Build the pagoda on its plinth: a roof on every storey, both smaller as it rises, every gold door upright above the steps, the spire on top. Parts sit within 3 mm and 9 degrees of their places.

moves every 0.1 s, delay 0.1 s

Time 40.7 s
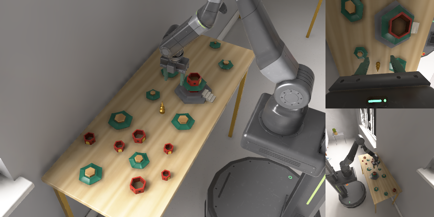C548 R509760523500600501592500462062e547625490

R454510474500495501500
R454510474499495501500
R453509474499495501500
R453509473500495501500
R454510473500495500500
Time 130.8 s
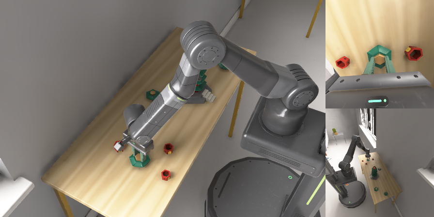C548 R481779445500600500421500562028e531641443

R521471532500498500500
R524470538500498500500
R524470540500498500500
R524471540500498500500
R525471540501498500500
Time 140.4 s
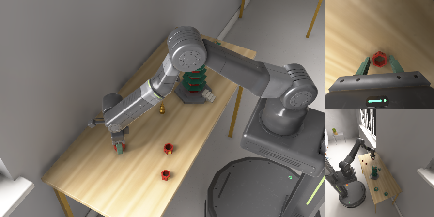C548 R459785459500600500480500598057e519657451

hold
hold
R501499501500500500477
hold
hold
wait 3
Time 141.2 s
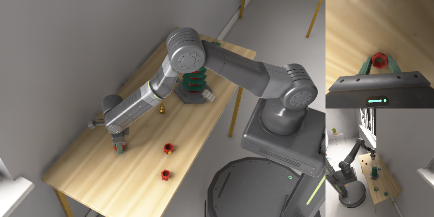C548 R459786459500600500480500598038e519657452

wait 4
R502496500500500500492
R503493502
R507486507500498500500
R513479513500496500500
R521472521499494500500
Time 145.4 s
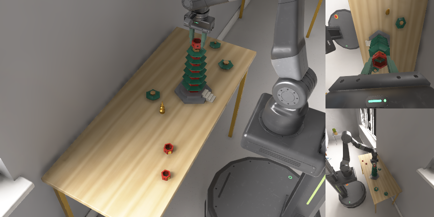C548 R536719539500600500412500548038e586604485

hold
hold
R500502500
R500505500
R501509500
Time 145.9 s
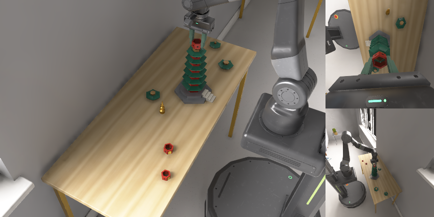C548 R536720539500600500412500548038e585604486

R501510499
R501508499
R500505500
R500502500
hold
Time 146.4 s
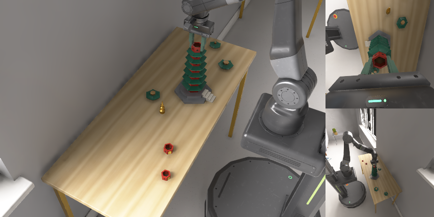C548 R536724539500600500412500548038e583605487

R501500499
hold
R501500499500500500515
hold
hold
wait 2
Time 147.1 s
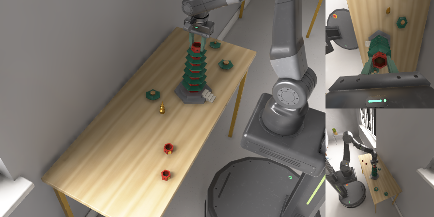C548 R536724539500600500412500548048e584605487

hold
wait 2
R500496500
R501492500
R503485502500501501500
R506481505500503500490
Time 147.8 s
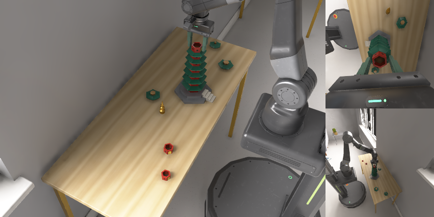C548 R536722539500600500412500548053e585604486

R512483512500508500500
R519491519500513500500
R525506526500518500500
R528520529500522500500
R528531530500524500500
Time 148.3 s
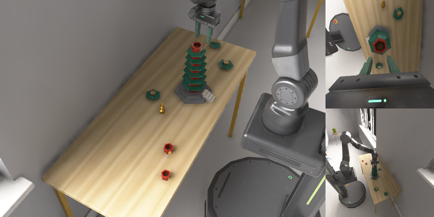C548 R545719549500600500425500566043e588605490

R527536529500524500500
R527539528500523499500
R527539527501523499500
R527538527501524500500
R527538528501524500500
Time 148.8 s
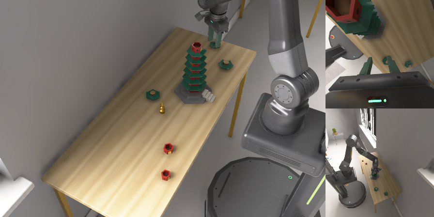C548 R560739564500600500461500592043e583612509

R527538528500523500500
R527538527500523500500
R526538527501523500500
R525537526501522499500
R520536521501518499500
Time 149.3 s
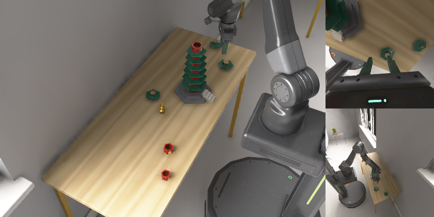C548 R574760580500600500503500600043e582626530

R515534515500514500500
R509528508500508500500
R504521503501503500500
R501513500501501500500
R501507499
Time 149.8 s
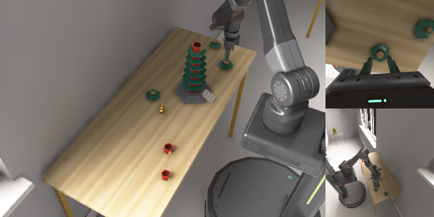C548 R579775586500600500521500598043e581636541

R501503499
R500500499
hold
hold
hold
hold
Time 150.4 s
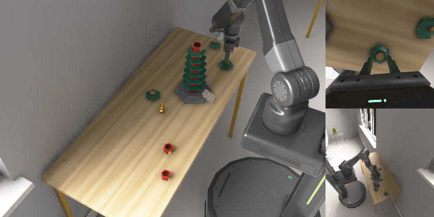C548 R579777586500600500521500598043e581636541

R501508499
R501515499
R500516499
R500511499
hold
R501501499
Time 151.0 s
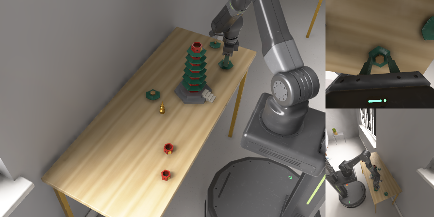C548 R579783586500600500521500598043e579641545

hold
R500499499500500500477
hold
hold
hold
hold
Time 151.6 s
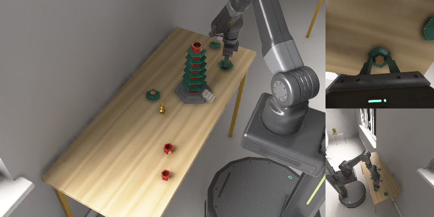C548 R579783586500600500521500598027e579641545

hold
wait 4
R500497498500500500492
R500493498
R497483495500499500500
R493474492
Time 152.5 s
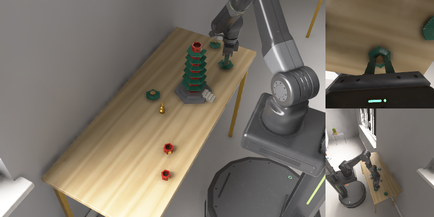C548 R579781585500600499521501598025e580639543

R488465486501498500500
R485459482500497500500
R482455480500496500500
R481454479500497500500
R481454478500497500500
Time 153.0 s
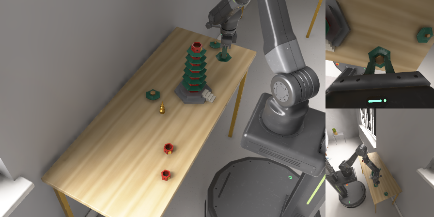C548 R572761577500600500516500599025e580623525

R482454478499496500500
R481455478499496500500
R481455478500497500500
R481454478500497500500
R481454478500496500500
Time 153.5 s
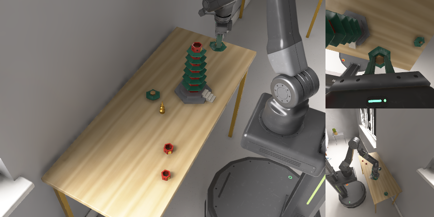C548 R561737566500600500510500600025e585610504

R481455479499496500500
R481455478499497500500
R480459477500497501500
R478464474500497501500
R474474471500496500500
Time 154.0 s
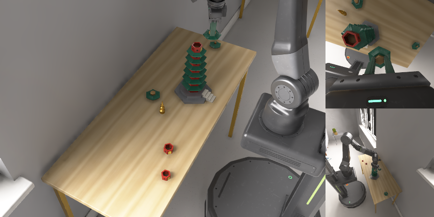C548 R551714554500600500503500600025e592603488

R471485469499496500500
R473497471499497500500
R478504475
R486509484500499500500
R493510491
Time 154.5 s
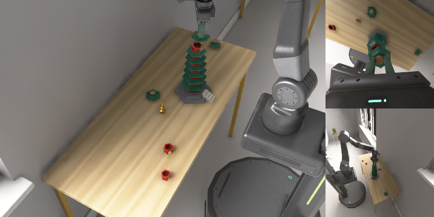C548 R537710540501600500498500600025e590603483

R498508497
R500504499
hold
hold
R500500500
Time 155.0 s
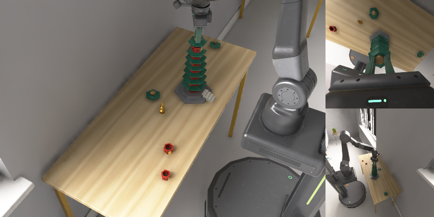C548 R536713539501600500498500600025e589603483

hold
hold
R501502499
R501504499
R501507500
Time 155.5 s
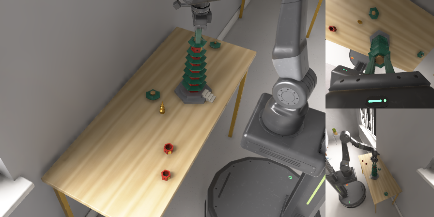C548 R536714539501600500498500600025e588603483

R501508500
R501507499
R500504499
hold
hold
